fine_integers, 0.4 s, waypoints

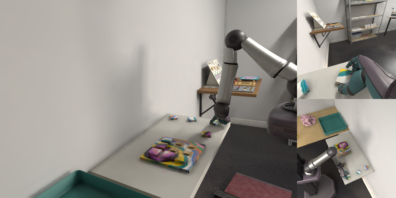R 487 -80 23, 63 -22 -74, -32 -95 0, 40, tips 15 9 125, 15 84 125, 6 44 74, -10 40 66, -21 39 59. Camera -71 1071 524, 68 -68 -26, -72 -69 -6
48707,-7966,2267,27895,-4631,10688,4008,1491,893,12458,1538,8430,12545,618,4372,7395,-973,4038,6601,-2099,3940,5943

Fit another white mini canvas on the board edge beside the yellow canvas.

48706,-7982,1846,27895,-4646,10693,3836,1488,1149,12459,1540,8136,12545,620,4385,7402,-974,4037,6557,-2075,3942,5957
